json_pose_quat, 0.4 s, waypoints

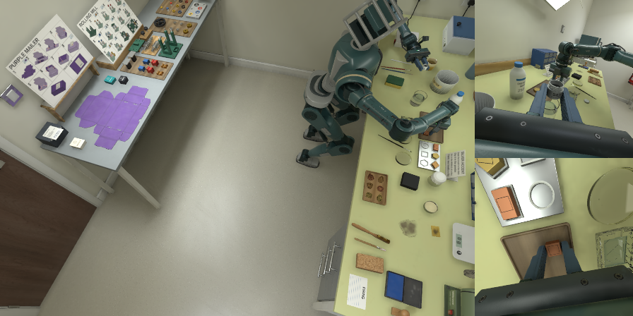R 498 -221 822, 1 -1 -100, -100 0 -1, 29. L 401 85 975, 43 -90 -6, -90 -43 0, 24. Base. Camera -112 -1313 2184, -22 42 -88, 94 32 -8
{"right": {"position": [0.498, -0.221, 0.822], "rotation": [0.000, 0.706, -0.708, 0.004], "gripper": 0.029}, "left": {"position": [0.401, 0.085, 0.975], "rotation": [0.366, 0.615, -0.389, 0.580], "gripper": 0.024}, "base": [0.000, 0.000, 0.000]}

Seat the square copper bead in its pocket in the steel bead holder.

{"right": {"rotation": [-0.001, 0.704, -0.710, 0.004], "gripper": 0.019}, "left": {"gripper": 0.000}}
